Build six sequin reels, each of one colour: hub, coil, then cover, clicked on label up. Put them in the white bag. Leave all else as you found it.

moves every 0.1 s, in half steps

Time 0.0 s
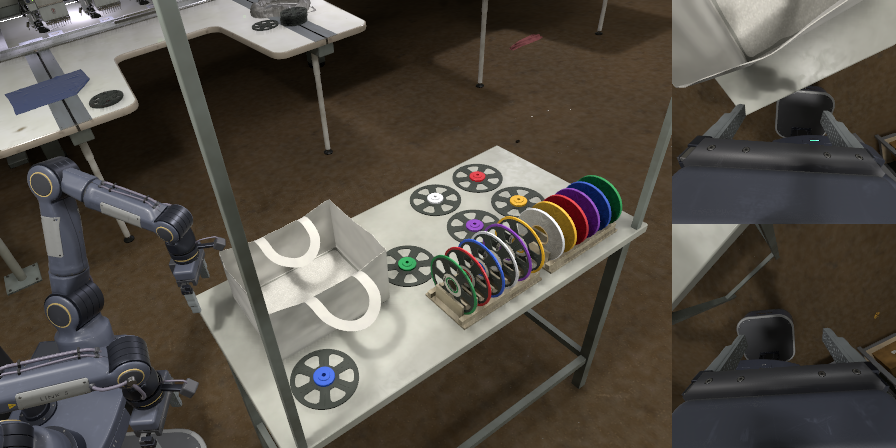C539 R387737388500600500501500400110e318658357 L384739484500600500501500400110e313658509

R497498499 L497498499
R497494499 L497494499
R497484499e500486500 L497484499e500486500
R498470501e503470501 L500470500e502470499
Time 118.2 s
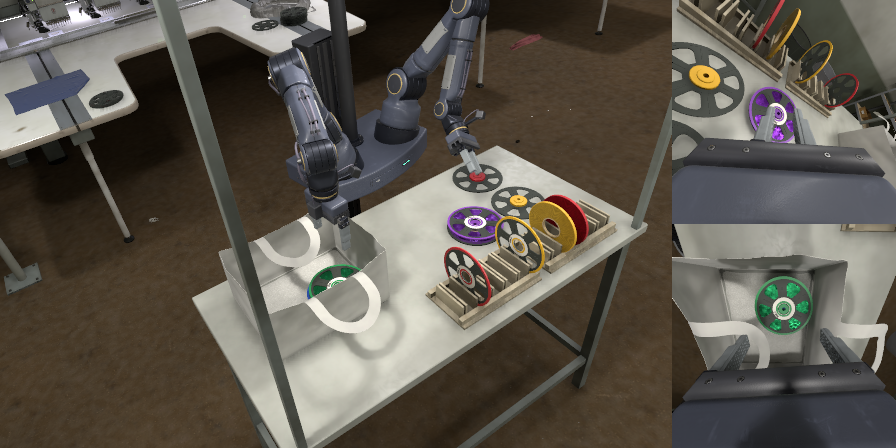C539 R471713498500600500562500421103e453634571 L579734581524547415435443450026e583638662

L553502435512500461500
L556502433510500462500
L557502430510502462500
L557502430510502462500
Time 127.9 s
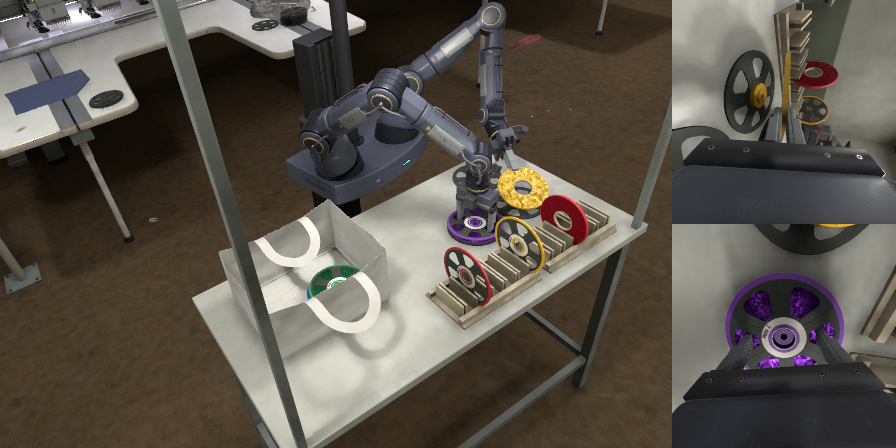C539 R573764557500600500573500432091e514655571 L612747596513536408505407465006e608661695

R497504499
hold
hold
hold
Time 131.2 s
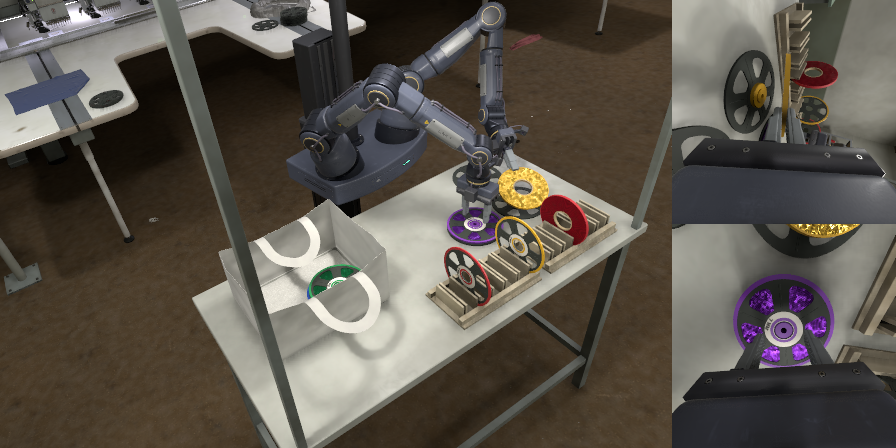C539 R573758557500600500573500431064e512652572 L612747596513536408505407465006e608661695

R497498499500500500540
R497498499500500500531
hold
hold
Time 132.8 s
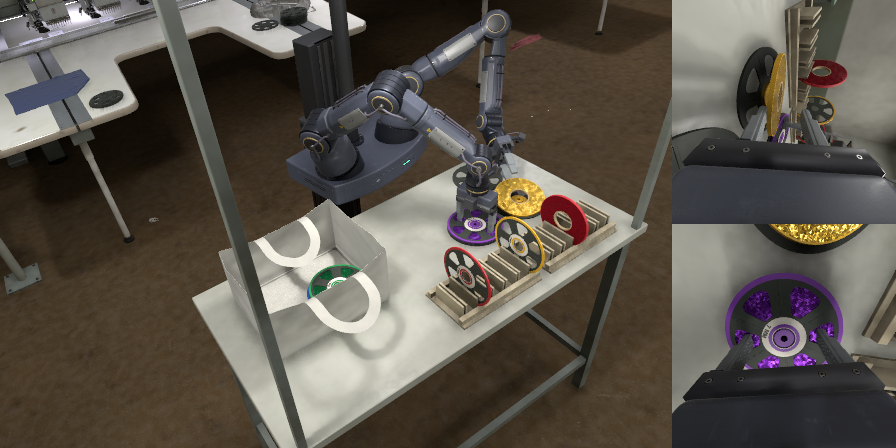C539 R573765557500600500573500431091e514656570 L610753595513536408505407465055e612667692

L497498499500500500540
L497498499500500500530
L498498501
R496492501500500500505
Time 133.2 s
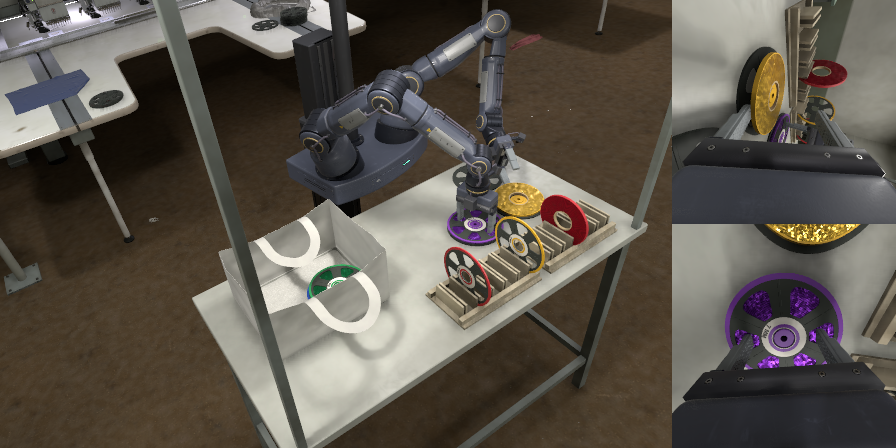C539 R573765557500600500573500431091e514656570 L610753595513536408505407465092e612667692

R494482499
R493468497
R489460495e485476510
R473448485499502498500e468466507 L497498502
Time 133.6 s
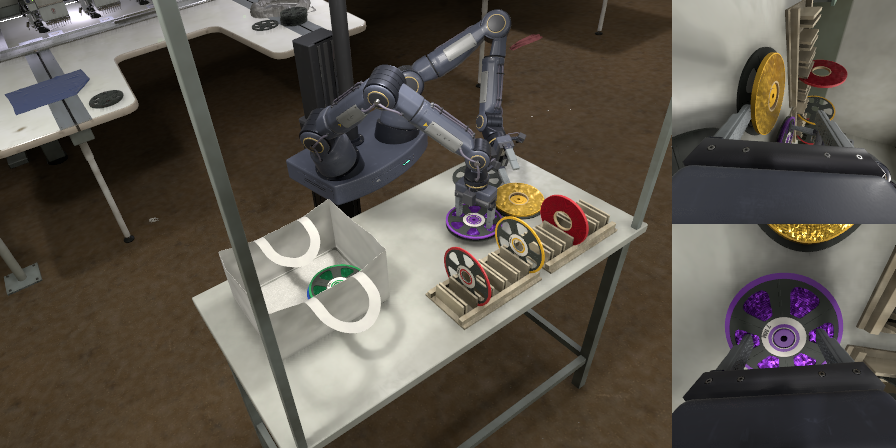C539 R571759556500600500573500431091e512652571 L610753595513536407505407465092e612667692

R452438472 L496496508
R432434459500502500500 L494490516
R421430454500504500500 L493480522502500499460
R414432452 L491468523502500496460
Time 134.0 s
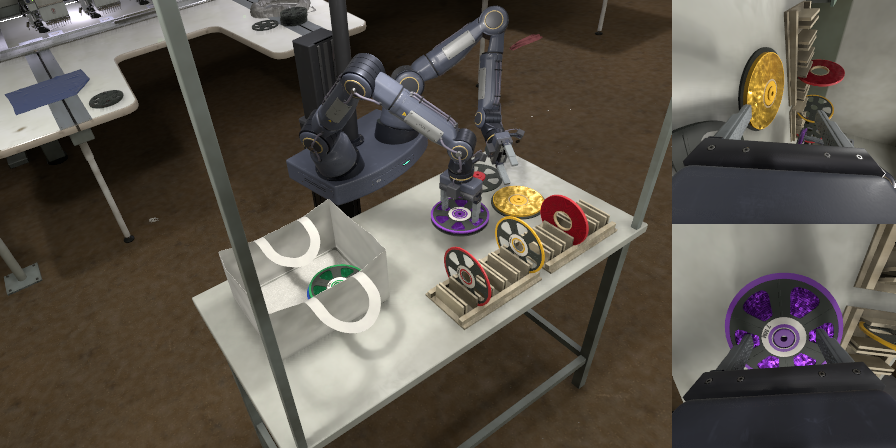C539 R558745548501600500571499430091e498643571 L609750599513536408505407464092e610665695

R415434453500504500500 L487458513502502492460
R413432450 L482460491505504482460
R416432451500504500500 L475468466509504474460
R416434451501504502500 L470480448513504469469
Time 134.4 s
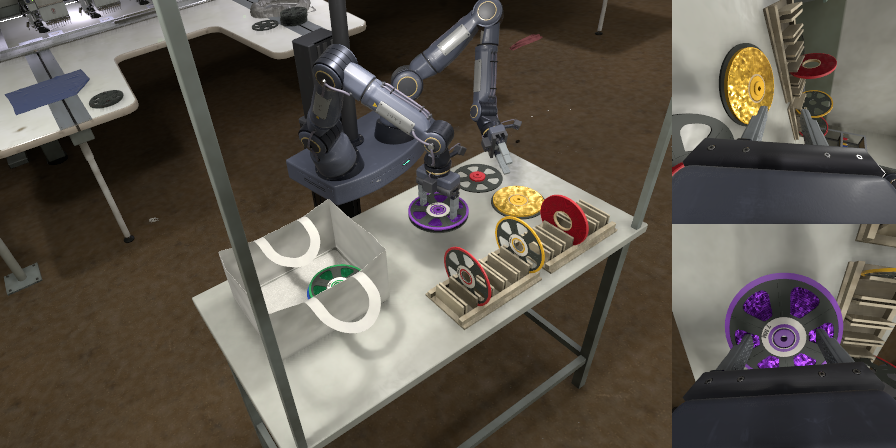C539 R542733539501600500570499428091e482636571 L606744597515538409494408461047e605656692

R413432450499504503500 L466486439514506464500
R414432452498504501500 L466490436515506461500
R414434452500504500500 L468490435515506461500
R413444450500504500500 L469490436514506464500
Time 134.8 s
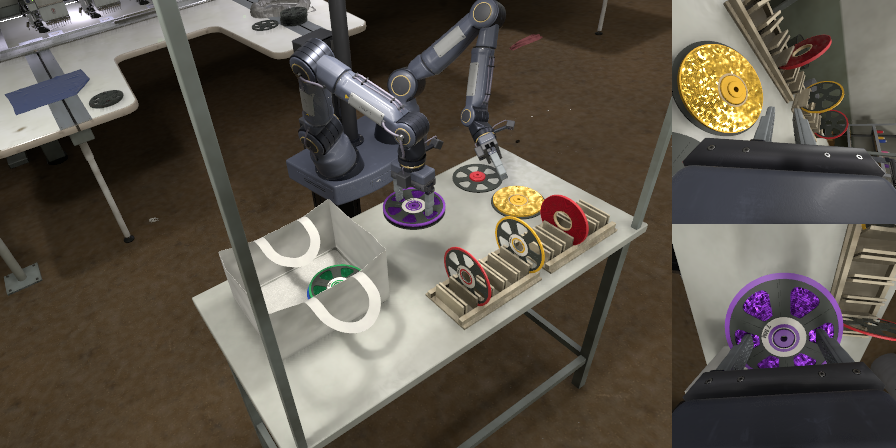C539 R523718528501600500567500426091e468631575 L599741582523542412466419452026e600650673

R412454448500504500500 L469490436514506464500
R406470447500504500500 L468488435513506462500
R404486447500504500500 L468490435514506464500
R401494443498504501500 L469490436514506464500
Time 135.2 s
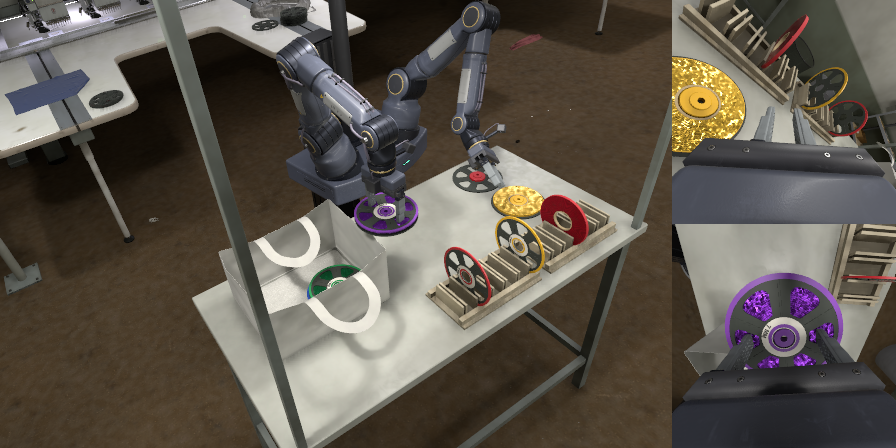C539 R503713516501600500565500424091e459630576 L593739568530544415444436447026e591646656

R398496441498504501500 L469488436516506463500
R399498443500504500500 L469486436513506462500
R400498445500504500500 L467488438513506462500
R408498446498504501500 L469488436514506464500
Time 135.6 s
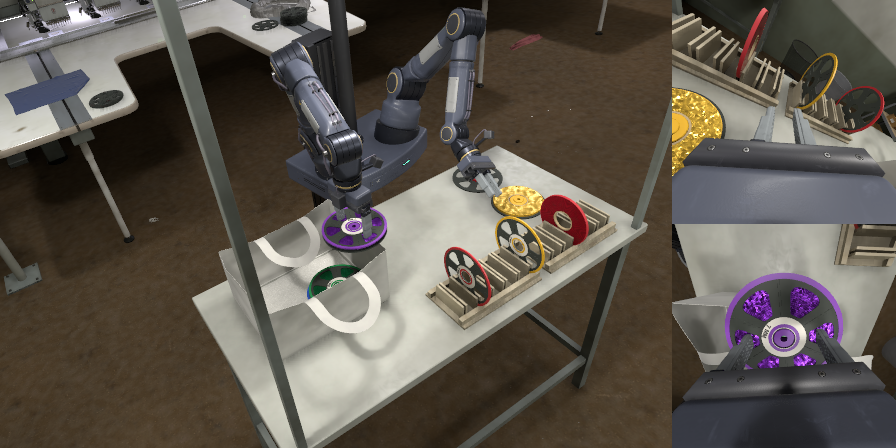C539 R485713506501600501563500423091e454631575 L587738556537543418429456445026e577644641

R414496452 L469486436514506464500
R440496468 L470486438514506464500
R463498481500502500500 L469488439514506464500
R486498493 L472488441513506465500
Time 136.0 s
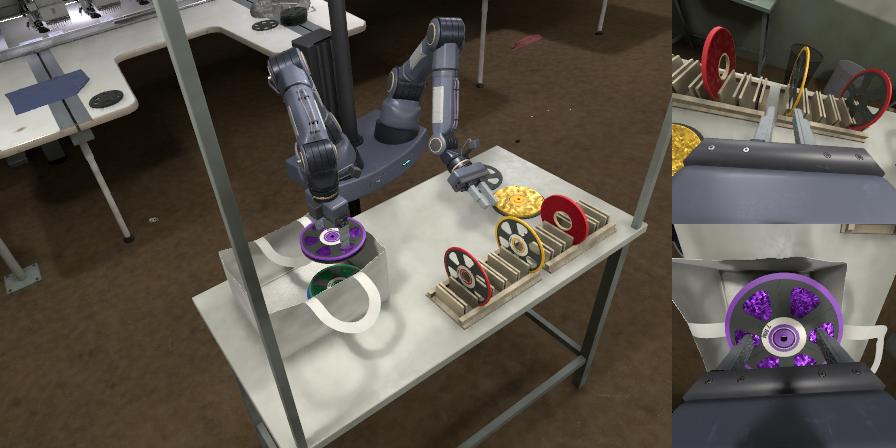C539 R471713497501600500562500421091e453633572 L579735540546540421417486445026e561644629

L476490451511504471500
L483492468508502480500
R501496504 L489494483504502488500
L497496495
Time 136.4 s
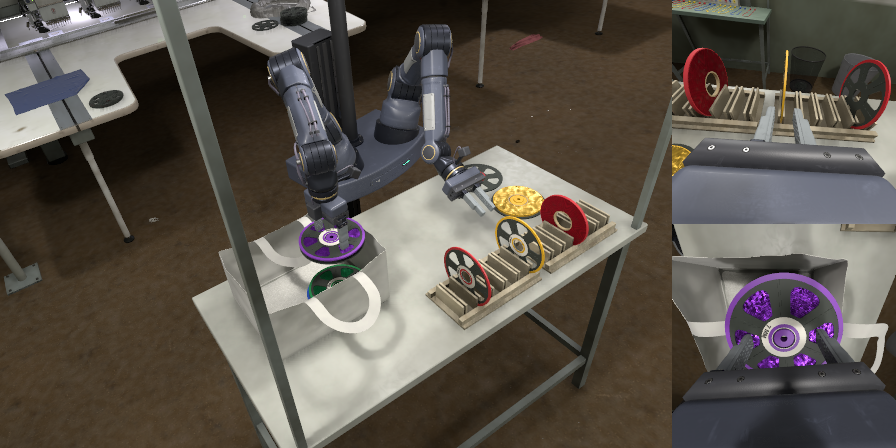C539 R470713497500600500562500421091e453633571 L576734534549538422415500447026e551647624

L500498500
hold
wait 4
L502498506
L504498507
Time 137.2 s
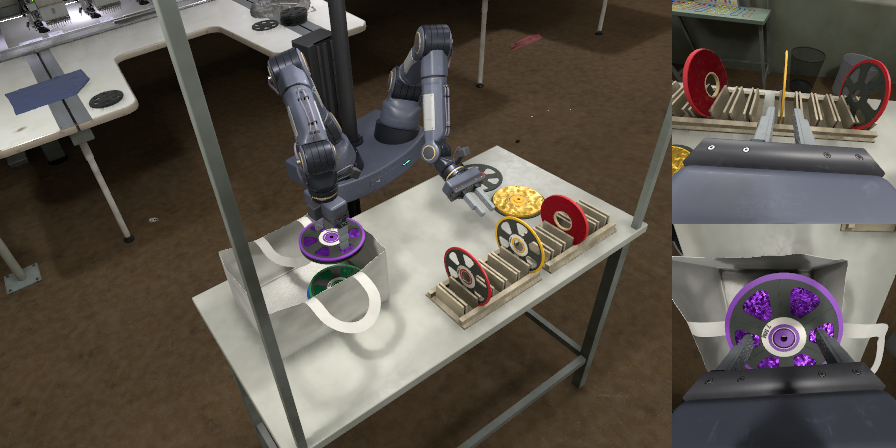C539 R470713497501600500562500421091e453633571 L576734534549538421415500447026e551647624

R499496503
hold
hold
R499512503 L504504492
R501530504 L512508482
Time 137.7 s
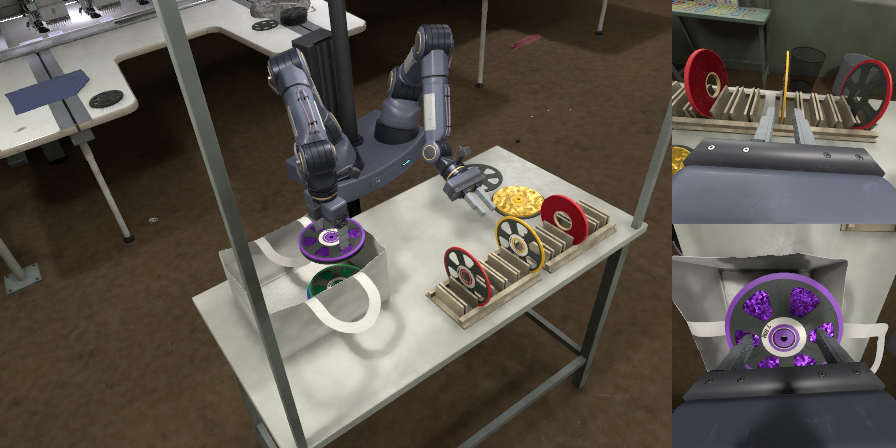C539 R470714497501600500562500421091e453634571 L577734533549537421415500447026e551647624

R501560504 L522514468500498500500
R501584502 L526516463
R501600502 L522516468
R501606504 L517512479500500500474
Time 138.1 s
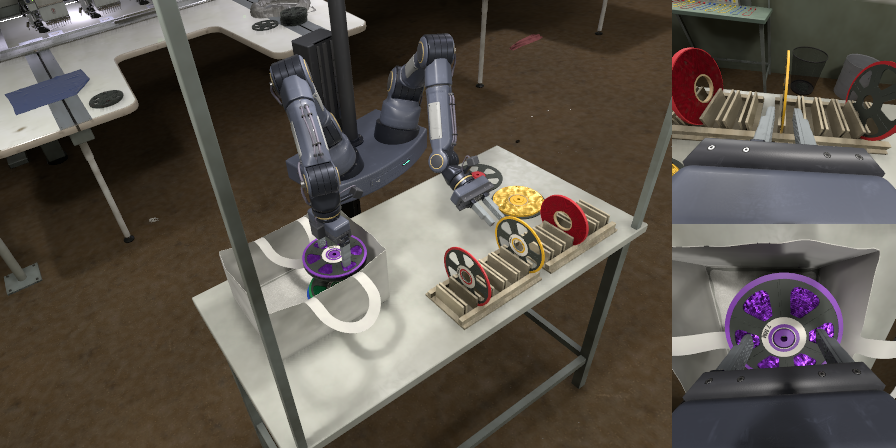C539 R470731497500600500562500421091e454637566 L581738526550538422416500446026e553653619

R501600504 L508504490
R499590506e519530461 L503498498
R499568503
R501544502
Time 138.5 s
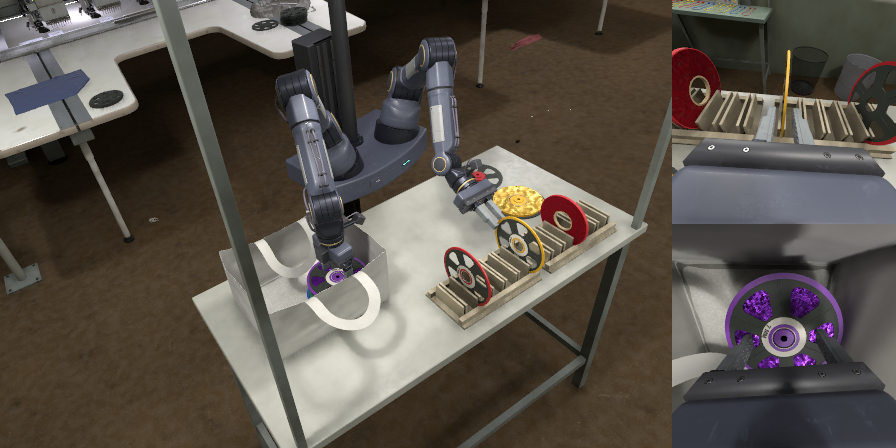C539 R470750498500600501562500421091e457643558 L583738524550538422416500446016e553654618

R501522502
R501508504500500500512
R501502504 L498492504
R499500503 L497482507
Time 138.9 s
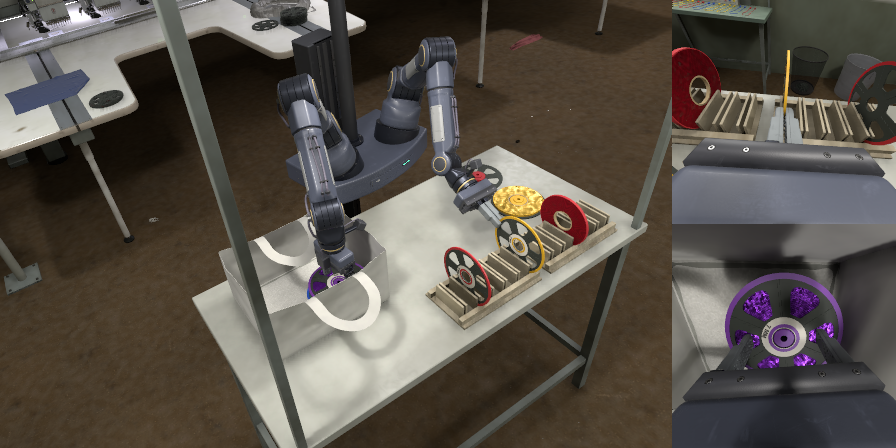C539 R471753497500600500562500421096e458644557 L583738524550538422416500446002e553653618

L493466514
L487452523
L476442543
L470442559498498501500
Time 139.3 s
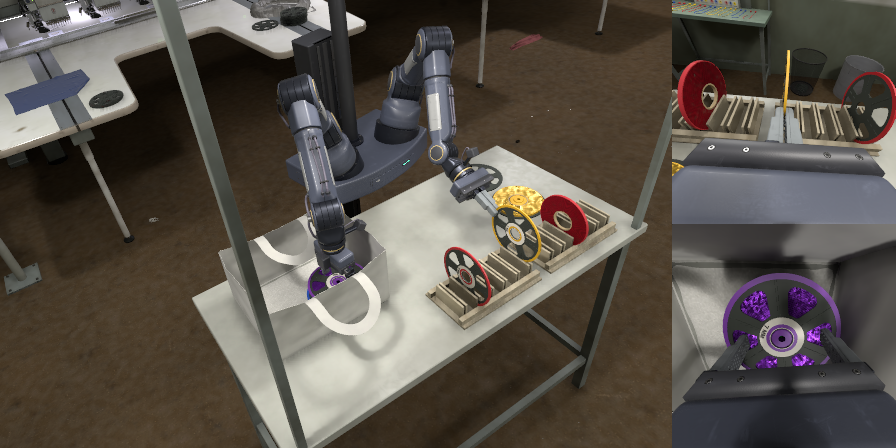C539 R471753497500600501562500421103e458644557 L581731528550538422416500446002e551646624

R499494503 L470454571494496509500
R499486503 L482472573490494517500
R501466502 L495490575487492523500
R501444502 L504502574484492530500
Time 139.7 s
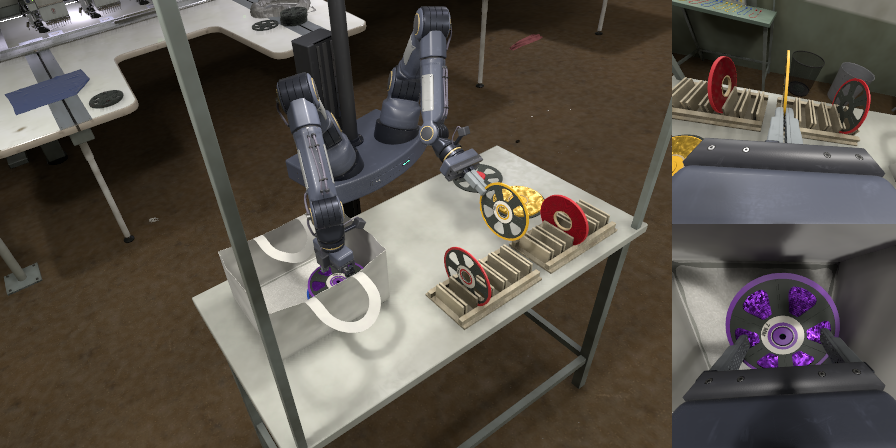C539 R470751497500600501562500421103e457643558 L576723544549538422419488443002e553637635

R501420502 L509510574482490534500
R501402502 L512510574482490534500
R499394503 L510510573482490534500
R499392503 L510510575482490534500
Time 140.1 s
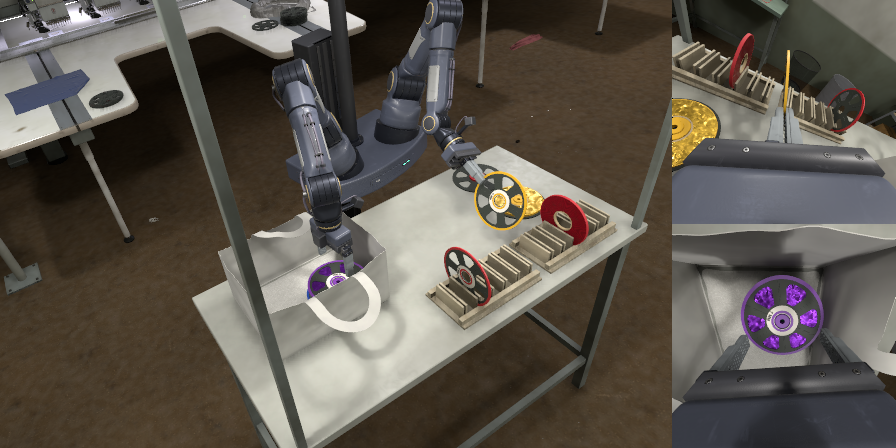C539 R471735497500600500562500421103e455637565 L577725557545540420427465441002e563635644

R501400504 L510510573482490531500
R499412503 L510510573482490534500
R499438503 L512510571482490534500
R501464502 L515510569482490534500
